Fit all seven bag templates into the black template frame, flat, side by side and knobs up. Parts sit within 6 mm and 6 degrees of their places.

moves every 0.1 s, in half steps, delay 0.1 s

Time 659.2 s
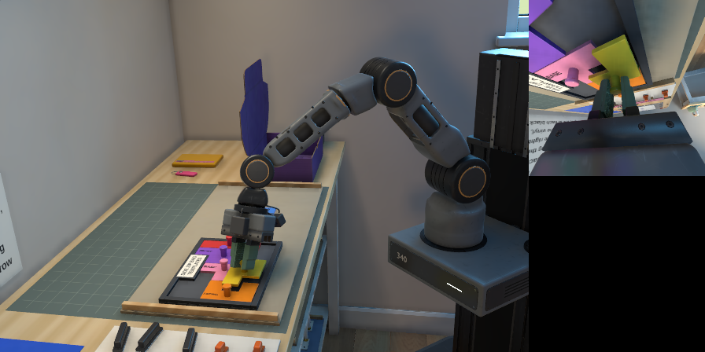C521 R482645505479590461589500454016e563563550

hold
hold
hold
R500504500
R500506500
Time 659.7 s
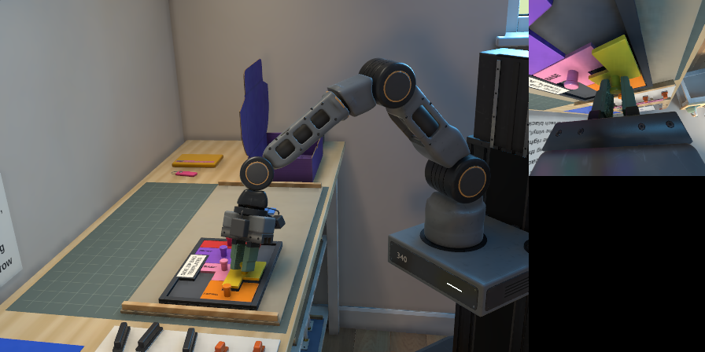C521 R482645505479590461589500454016e563563550

R500508500
R500510500
R500510500
R500506498
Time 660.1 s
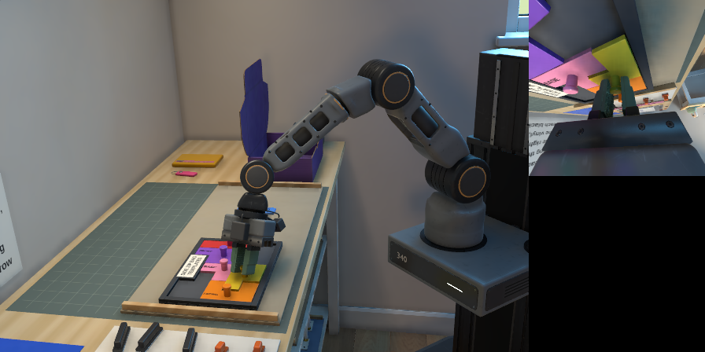C521 R482647505479590461589500454016e562564550

hold
R500502500
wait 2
R500500500500500500510
hold
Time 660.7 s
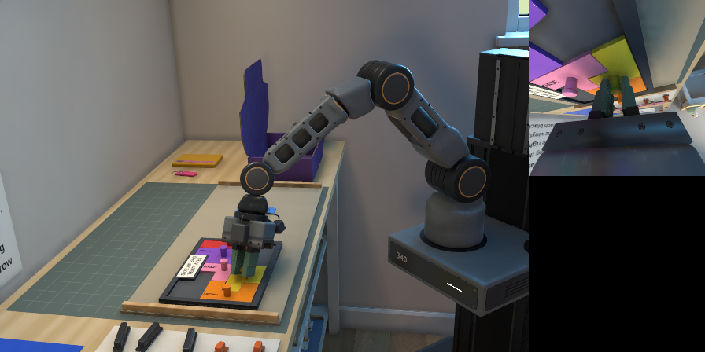C521 R482648505480590461589500454016e562564550

hold
hold
hold
hold
R500486502
